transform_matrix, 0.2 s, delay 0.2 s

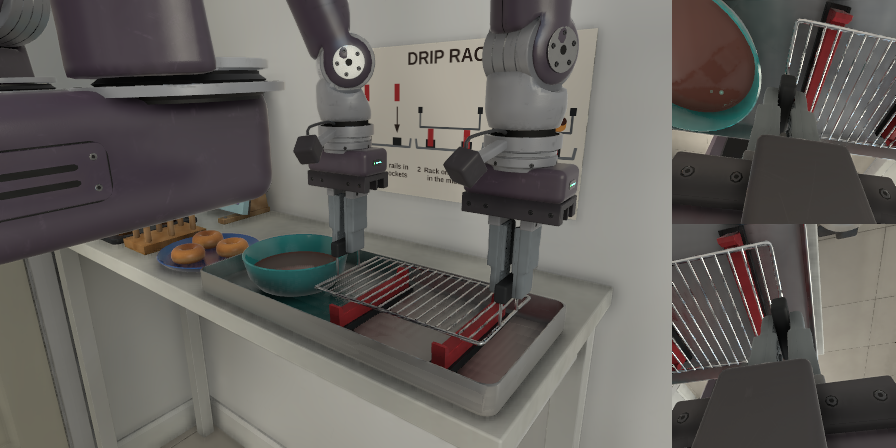R 343 -306 92, -1 0 -100, 0 -100 0, 12. L 344 -86 93, -2 0 -100, 0 -100 0, 12. Base. Camera -111 -473 298, 71 64 -29, 66 -75 -4
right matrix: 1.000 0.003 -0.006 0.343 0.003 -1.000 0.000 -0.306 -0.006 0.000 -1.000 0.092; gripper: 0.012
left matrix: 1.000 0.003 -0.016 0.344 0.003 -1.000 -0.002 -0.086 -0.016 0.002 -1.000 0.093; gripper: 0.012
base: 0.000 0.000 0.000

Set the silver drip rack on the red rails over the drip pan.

right matrix: 1.000 0.003 -0.012 0.342 0.003 -1.000 0.004 -0.306 -0.012 -0.004 -1.000 0.091; gripper: 0.000
left matrix: 1.000 0.003 -0.004 0.343 0.003 -1.000 0.001 -0.086 -0.004 -0.001 -1.000 0.092; gripper: 0.000
